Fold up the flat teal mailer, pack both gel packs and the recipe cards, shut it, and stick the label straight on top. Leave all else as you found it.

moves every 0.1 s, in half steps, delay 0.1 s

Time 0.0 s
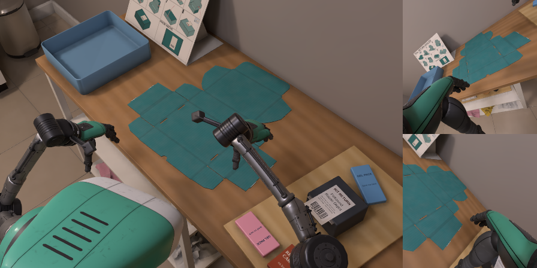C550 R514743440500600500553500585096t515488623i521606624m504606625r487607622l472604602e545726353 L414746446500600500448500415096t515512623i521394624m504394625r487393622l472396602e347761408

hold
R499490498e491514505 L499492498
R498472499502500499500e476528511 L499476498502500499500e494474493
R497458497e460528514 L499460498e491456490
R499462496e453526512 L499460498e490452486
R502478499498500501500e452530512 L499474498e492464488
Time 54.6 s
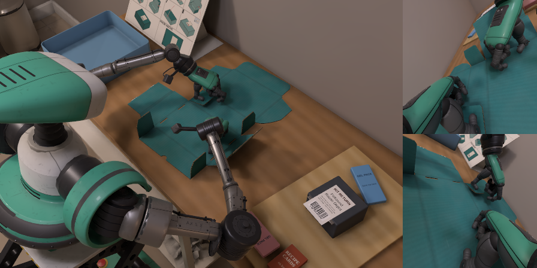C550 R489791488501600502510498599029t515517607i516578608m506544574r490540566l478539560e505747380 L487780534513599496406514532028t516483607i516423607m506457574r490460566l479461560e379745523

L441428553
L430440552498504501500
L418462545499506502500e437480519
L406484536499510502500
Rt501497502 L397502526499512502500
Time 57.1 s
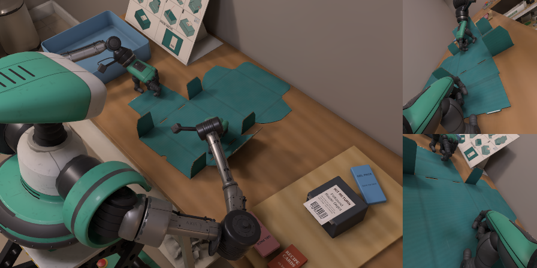C550 R489791488501600502510498599029t514516607i516578608m506544574r490540566l478539560e505747380 L433790548512599494413514548030t516484607i516423607m506457574r490460566l479461560e337744524

hold
L505494496
L506480498
L508466498
R503520497t501498502 L510462493t501498499
L514464490t501497499
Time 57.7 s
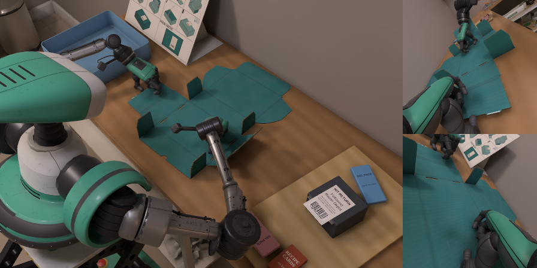C550 R489791488501600502510498599030t514516607i516578608m506544574r490540566l478539560e505747380 L434786547512599493413514548030t515485607i516423607m506457574r490460566l479461560e337742524

L517466487
L522468483
L523470481
L525474478t501496498
Rt501498502 L525480478
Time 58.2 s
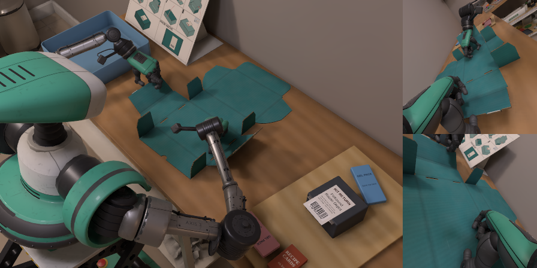C550 R489791488501600502510498599029t514516607i516578608m506544574r490540566l478539560e505747380 L437777544512599494413514548029t516484607i516423607m506457574r490460566l479461560e338741525

L518490484
L512498490
Rt501498502
Lt500500499
Lt500501500
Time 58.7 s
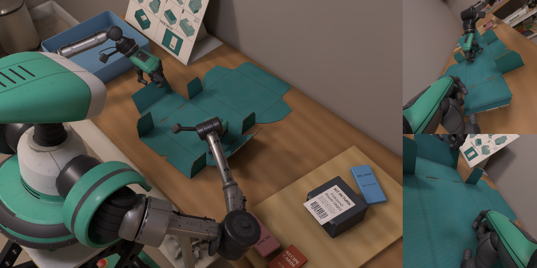C550 R489791488501600502510498599029t514517607i516578608m506544574r490540566l478539560e505747380 L439774542512599494413514548027t516482606i516423607m506457574r490460566l479461560e339741526

L493510511
L472518531
L461532543t500501500e477492494
L463550538
L481564520
